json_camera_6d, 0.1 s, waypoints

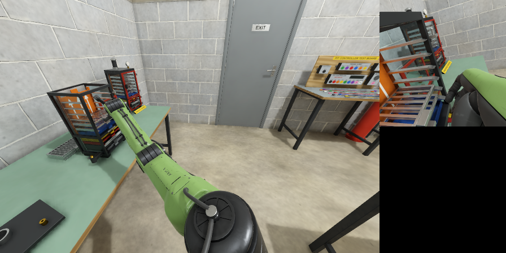R -452 -53 726, -73 48 48, 20 -53 83, 28, tips 16 17 106, 17 77 107, 7 44 74, -10 40 66. Base. Head -65 31. Camera 1277, 0 -86 -52
{"arm": {"position": [-0.452, -0.053, 0.726], "rotation": [-0.653, -0.700, -0.288, 0.199, -0.525, 0.827], "gripper": 0.028, "thumb": [0.016, 0.017, 0.106], "index": [0.017, 0.077, 0.107], "middle": [0.007, 0.044, 0.074], "ring": [-0.010, 0.040, 0.066]}, "base": [0.000, 0.000, 0.000], "head": [-1.137, 0.541]}

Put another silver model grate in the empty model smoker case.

{"arm": {"position": [-0.437, -0.057, 0.721], "rotation": [-0.661, -0.697, -0.279, 0.215, -0.533, 0.819], "gripper": 0.028, "thumb": [0.015, 0.017, 0.107], "index": [0.016, 0.077, 0.108], "middle": [0.007, 0.044, 0.075], "ring": [-0.010, 0.040, 0.065]}, "base": [0.000, 0.000, 0.000], "head": [-1.134, 0.540]}
